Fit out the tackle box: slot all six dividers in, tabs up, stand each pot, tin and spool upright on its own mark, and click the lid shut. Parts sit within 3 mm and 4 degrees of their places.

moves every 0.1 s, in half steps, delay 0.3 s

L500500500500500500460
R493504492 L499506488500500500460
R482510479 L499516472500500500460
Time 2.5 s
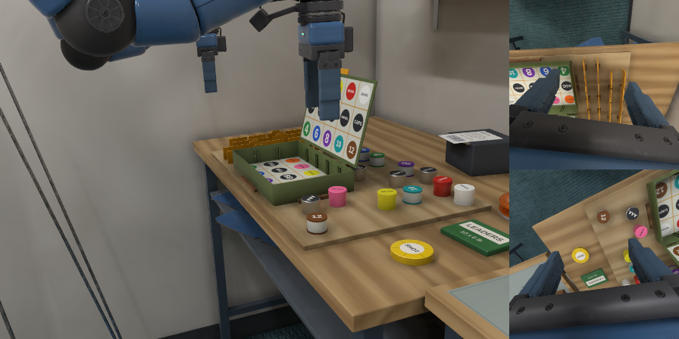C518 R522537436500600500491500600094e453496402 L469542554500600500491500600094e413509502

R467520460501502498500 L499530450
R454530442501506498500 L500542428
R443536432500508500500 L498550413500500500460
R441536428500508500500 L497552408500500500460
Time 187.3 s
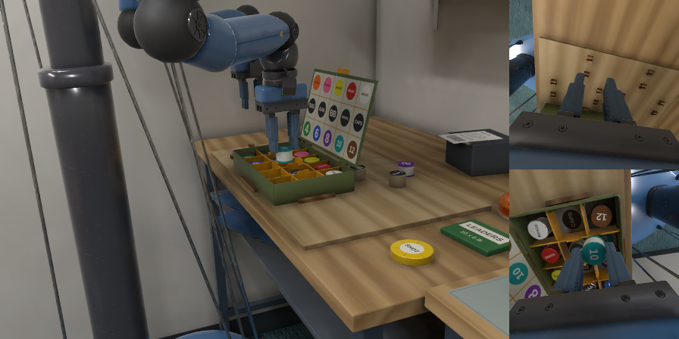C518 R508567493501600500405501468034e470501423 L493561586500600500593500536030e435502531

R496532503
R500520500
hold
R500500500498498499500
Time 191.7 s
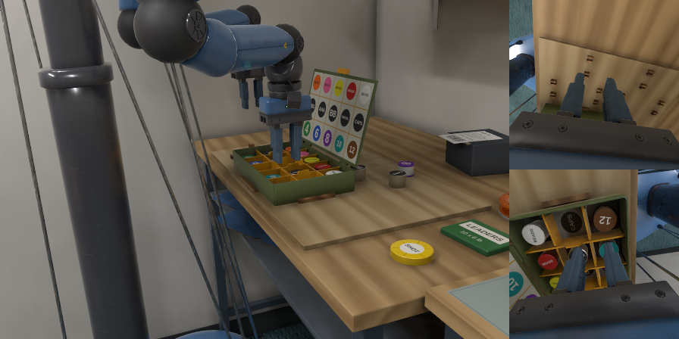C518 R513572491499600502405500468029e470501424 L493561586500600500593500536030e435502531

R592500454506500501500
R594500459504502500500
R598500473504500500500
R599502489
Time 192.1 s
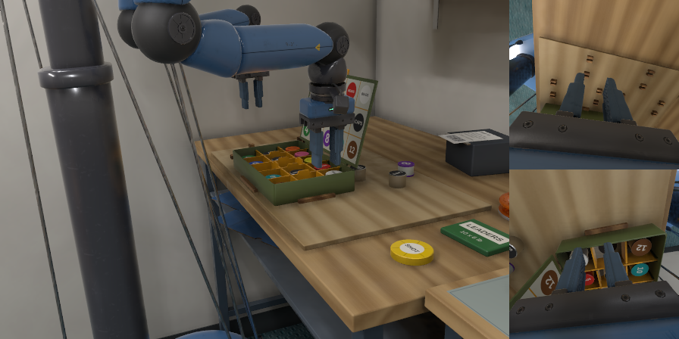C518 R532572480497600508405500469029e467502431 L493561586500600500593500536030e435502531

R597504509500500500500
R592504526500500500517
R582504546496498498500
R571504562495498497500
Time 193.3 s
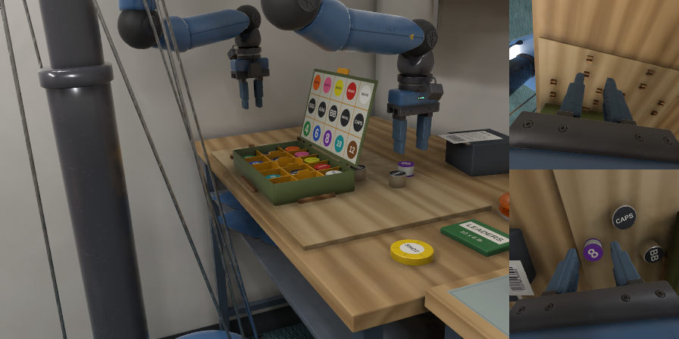C518 R578574504499600502405499468046e514494461 L493561586500600500593500536030e435502531

R496514500
hold
hold
R496510498
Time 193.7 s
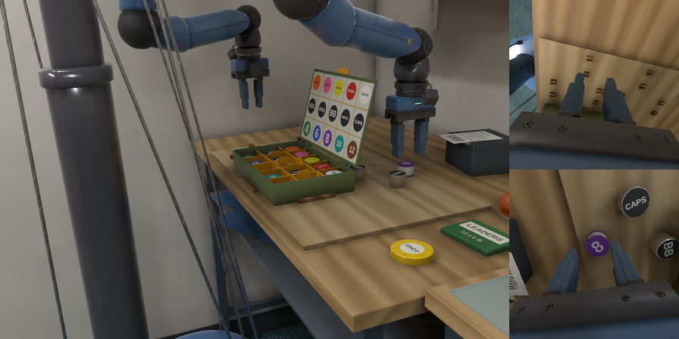C518 R579579510500600500405500468046e518490467 L493561586500600500593500536030e435502531

R495520497
R495522497
R495518497
R496510498
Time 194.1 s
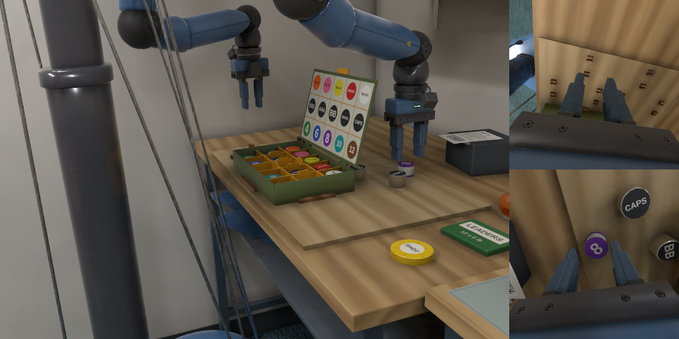C518 R578581509500600500405500468046e518490467 L493561586500600500593500536030e435502531

hold
hold
R500500500500500500460
R500500500500500500460
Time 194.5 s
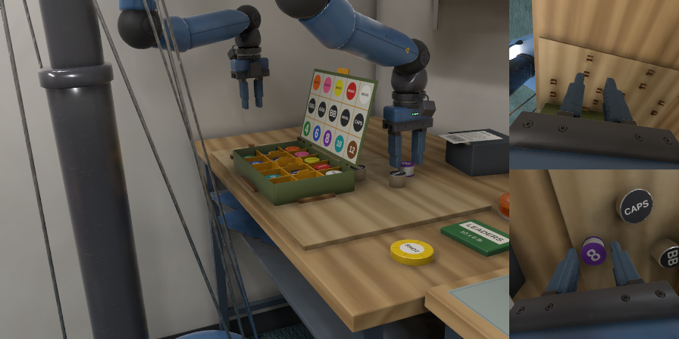C518 R578584509500600500405500468046e519490467 L493561586500600500593500536030e435502531

R500500500500500500460
R500498500500500500460
R500500500500500500490
R500500500500500500490
R500500500500500500490
hold
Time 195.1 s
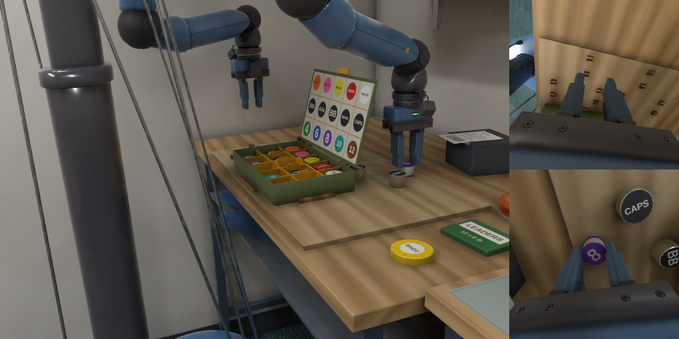C518 R578584509500600500405500468034e519490467 L493561586500600500593500536030e435502531

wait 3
R504482500
R507466499
R505454487
R500448470504500502500
R493446449506500501500
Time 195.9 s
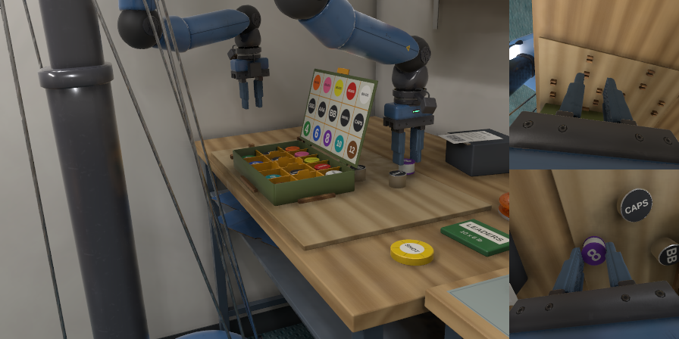C518 R578581509500600500405500468034e519490467 L493561586500600500593500536030e435502531

R481452429508498502500
R467464417510500503500
R457474414511500506500
R445486421511502506500
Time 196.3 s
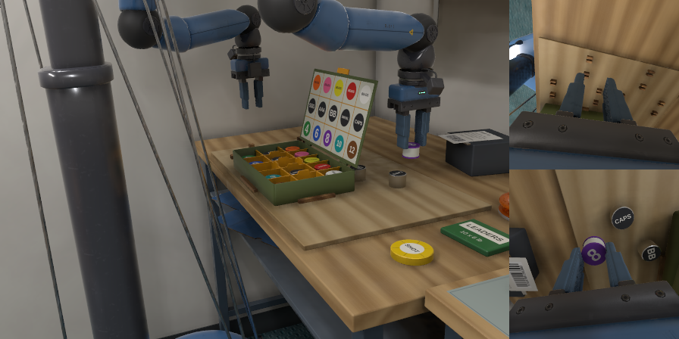C518 R578570501499600503405501468034e512495460 L493561587500600500593500536030e435502531

R433496430509502505500
R423500448505502503500
R417498469
R408498490500502500500
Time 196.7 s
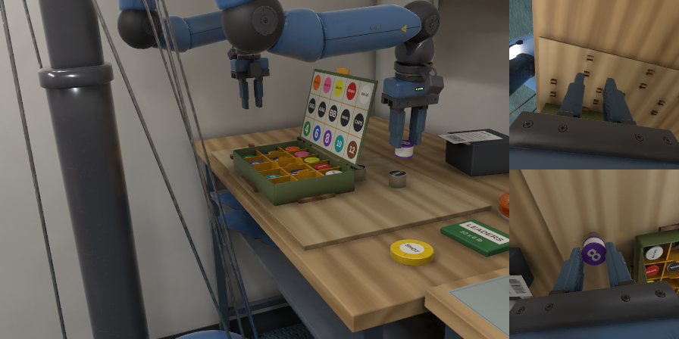C518 R568565483496599512405500469034e498501448 L493561586500600500593500536030e435502531

R403498508
R405498526496500498500
R409500540494500499500
R412504551494498499500
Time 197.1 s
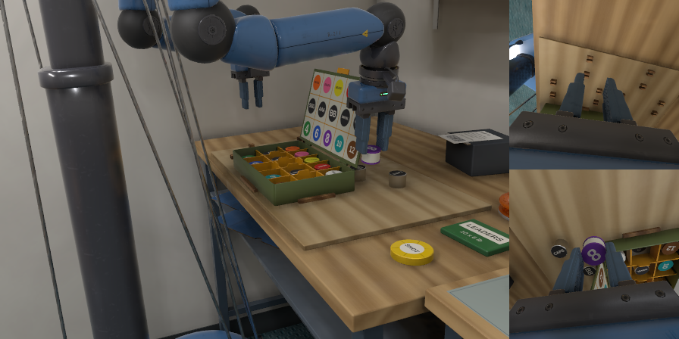C518 R548565477496599513405500470034e479503440 L493561586500600500593500536030e435502531

R417504558496498500500
R419504563496498500500
R421504564494498499500
R419504563494500499500
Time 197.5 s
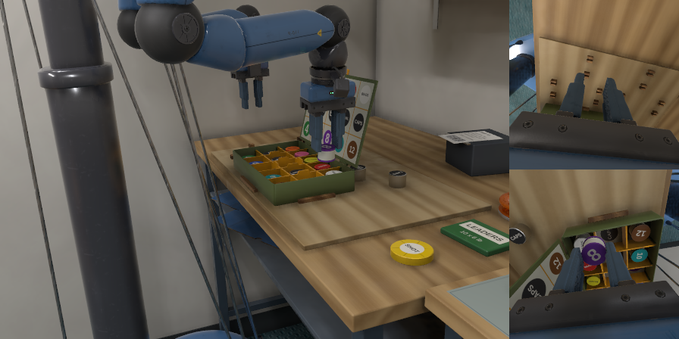C518 R528565487498600509405501469034e469502431 L493561586500600500593500536030e435502531

R421502564494500499500
R429506557494498499500
R442514546
R461522531497500501500
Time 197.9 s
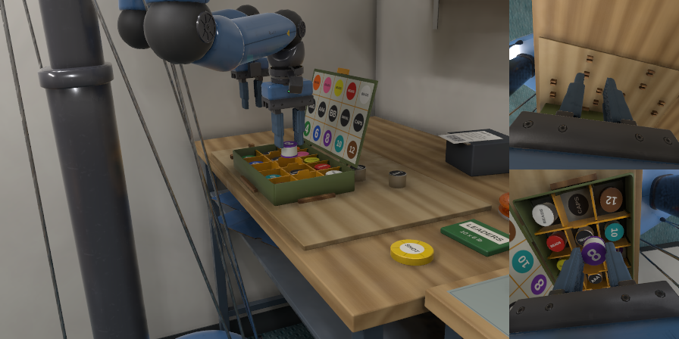C518 R510566500500600503405501468034e473502427 L493561586500600500593500536030e435502531

R479530518
R491532509
R498530504
R500518500
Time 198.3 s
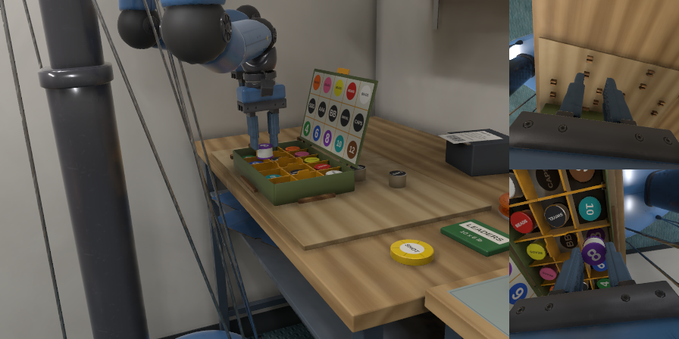C518 R499570508501600500405501468034e478503431 L493561586500600500593500536030e435502531

hold
hold
hold
R500506500
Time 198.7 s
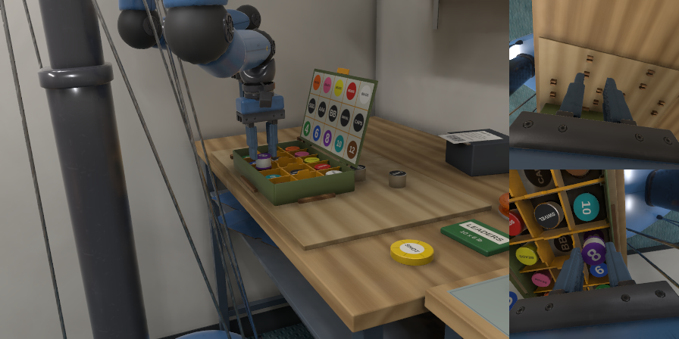C518 R499575509500600500405500468034e478503433 L493561586500600500593500536030e435502531

R500512500
R500514500
R500514500
R500516500
R500518500500500500509
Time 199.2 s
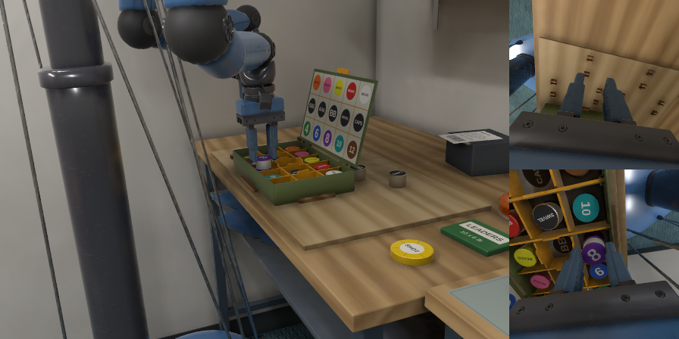C518 R499576509500600500405500468034e478503433 L493561586500600500593500536030e435502531

R500518500
R500514500
R500508500
hold
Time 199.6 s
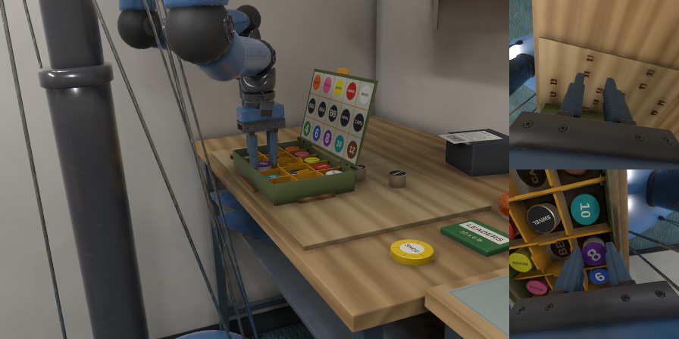C518 R499580509500600500405500468034e479503434 L493561586500600500593500536030e435502531

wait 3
R500500500500500500510
R500500500500500500503
hold
hold
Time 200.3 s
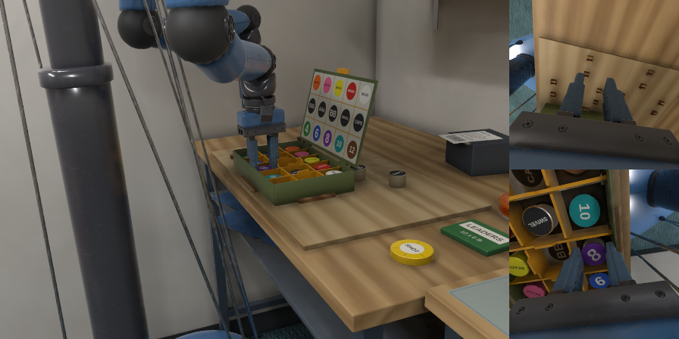C518 R499582509500600500405500468035e479503434 L493561586500600500593500536030e435502531

hold
hold
hold
R500498500500500500493
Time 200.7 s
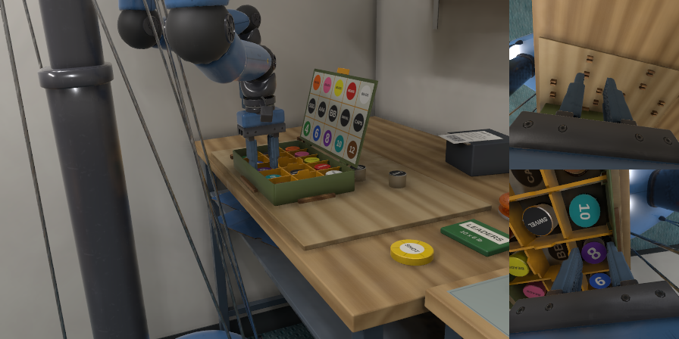C518 R499582509500600500405500468037e479503434 L493561586500600500593500536030e435502531

hold
hold
hold
R500490500
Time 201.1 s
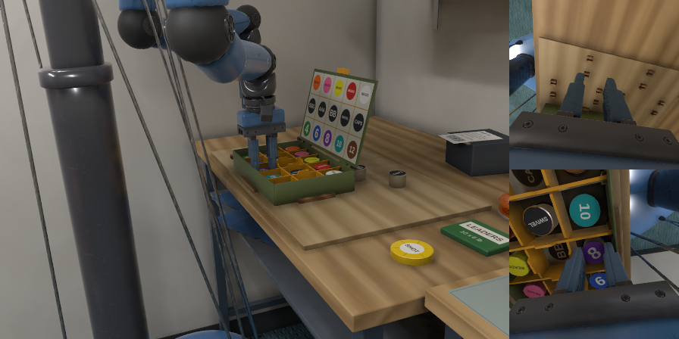C518 R499582509500600500405500468030e479503434 L493561586500600500593500536030e435502531

R500472500
R502462496
R509464491
R525470479502498501500
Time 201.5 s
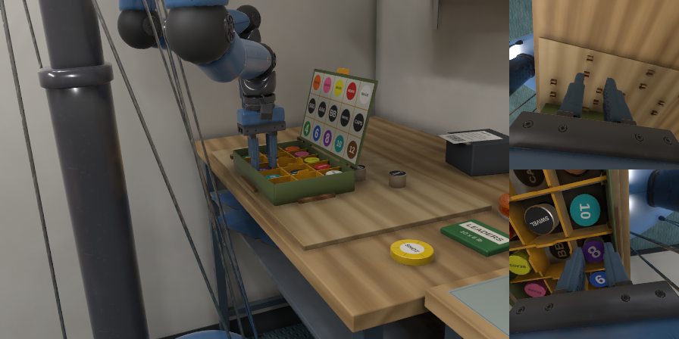C518 R499581509500600500405500468030e479503434 L493561586500600500593500536030e435502531

R544478460504498502500
R561486444505498503500
R571494434505498503500
R578498430504498500500
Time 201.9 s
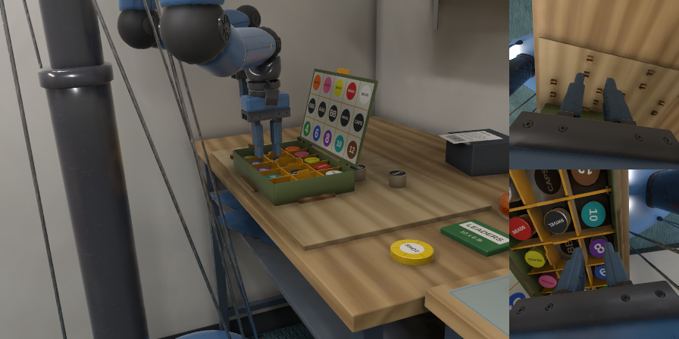C518 R503573506500600501406500467030e477503431 L493561586500600500593500536030e435502531

R579498428504496500500
R579498431506496501500
R584498436506496501500
R590498446506496501500
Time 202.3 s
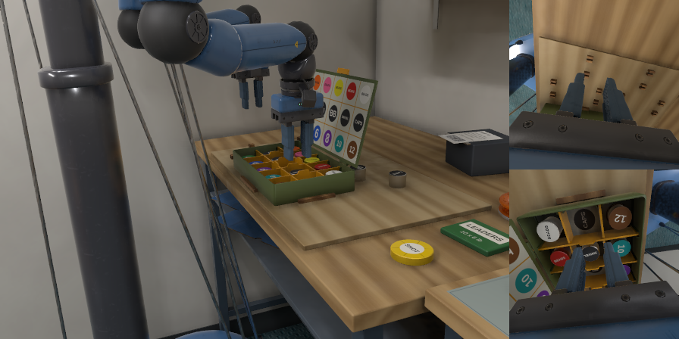C518 R519571491498600506406500465030e470502427 L493561586500600500593500536030e435502531

R595500457508494502500
R600504474508494502517
R600508494507494504500
R594508518507492504500
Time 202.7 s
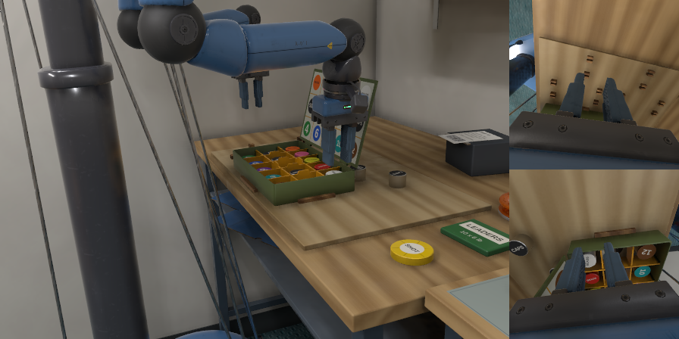C518 R537571478495599512407500462030e469502434 L493561586500600500593500536030e435502531

R584508538506492501500
R569504553504492500500
R552500564502494501500
R533502561500496500500
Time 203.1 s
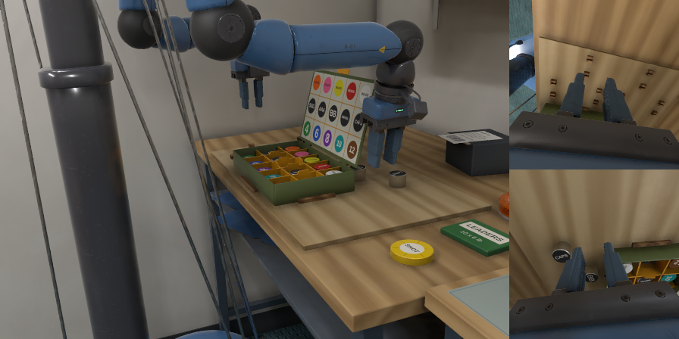C518 R559572479491598518410500457035e486503442 L493561586500600500593500536030e435502531

R516510547500496500500
R505518530
R497522514
R495520504501500498500
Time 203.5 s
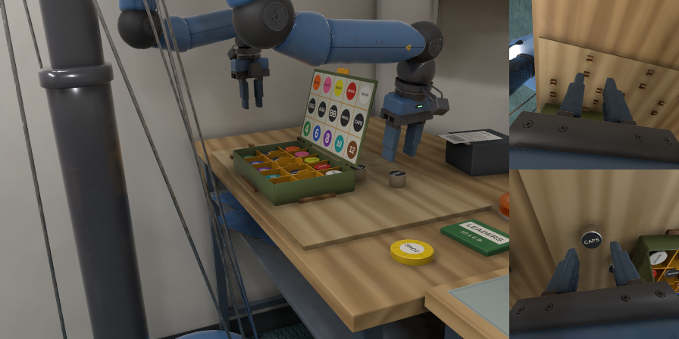C518 R569574492490598518412499453047e502500449 L493561586500600500593500536030e435502531

hold
hold
hold
R496510498
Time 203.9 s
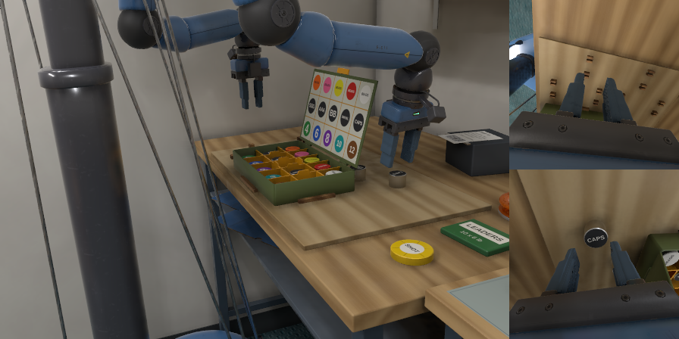C518 R568578495490598518412500452047e504499452 L493561586500600500593500536030e435502531

R495520497
R495522497
R496518498
R496512498
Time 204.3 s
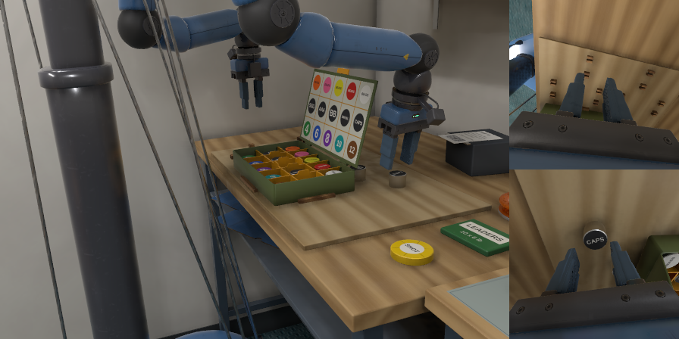C518 R568580495490598518412500452047e504499451 L493561586500600500593500536030e435502531

hold
hold
R500498500500500500460
R500500500500500500460
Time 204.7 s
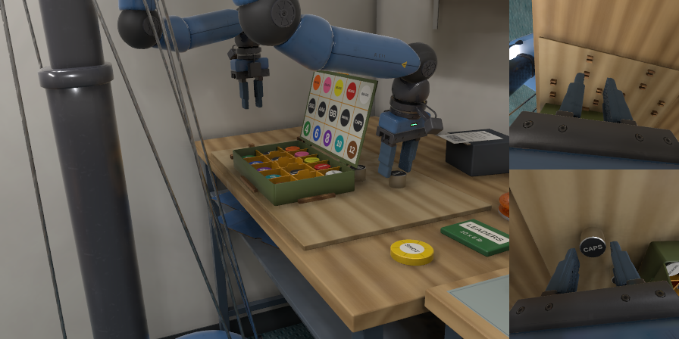C518 R567583494490598519412500452047e505499452 L493561586500600500593500536030e435502531

R500500500500500500460
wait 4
R500500500500500500460
R500500500500500500490
R500500500500500500490
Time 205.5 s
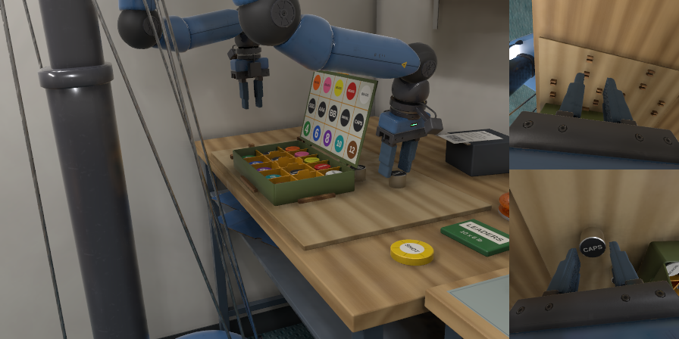C518 R567583494490598518412500452037e505499452 L493561586500600500593500536030e435502531

R500500500500500500490
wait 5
R504482500
R507462499
R508450489
R503448472501502503500
R493452458502504505500
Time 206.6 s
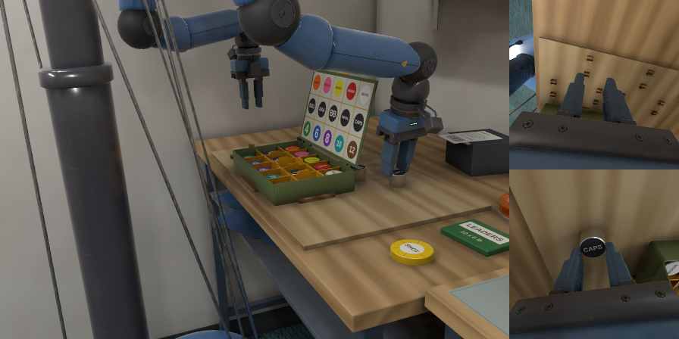C518 R568581494490598519412500452034e504499451 L493561586500600500593500536030e435502531

R481460449502504505500
R459472449500506504500
R440484455500508504500
R420492467500510504500
